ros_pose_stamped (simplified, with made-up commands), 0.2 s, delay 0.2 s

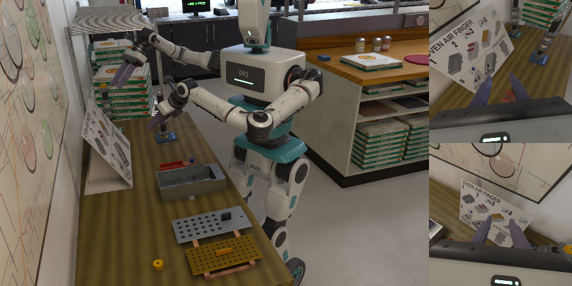R 449 -482 347, 70 -6 -71, -9 -100 0, 50. L 444 -215 234, 13 -70 -71, -98 -18 0, 50. Base. Camera 1171 907 818, -61 -65 -46, -72 70 -3
right_pose: {position: {x: 0.4487, y: -0.4820, z: 0.3468}, orientation: {x: 0.923, y: -0.043, z: 0.383, w: 0.017}}
right_gripper: {position: 0.0496}
left_pose: {position: {x: 0.4437, y: -0.2152, z: 0.2343}, orientation: {x: 0.709, y: -0.592, z: 0.294, w: 0.245}}
left_gripper: {position: 0.0496}
base: {forward: 0.0000, left: 0.0000, turn_left: 0.000}

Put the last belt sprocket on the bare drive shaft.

right_pose: {position: {x: 0.4488, y: -0.4820, z: 0.3467}, orientation: {x: 0.923, y: -0.043, z: 0.382, w: 0.018}}
left_pose: {position: {x: 0.4434, y: -0.2152, z: 0.2354}, orientation: {x: 0.710, y: -0.591, z: 0.295, w: 0.244}}
base: {forward: 0.0000, left: 0.0000, turn_left: -0.182}
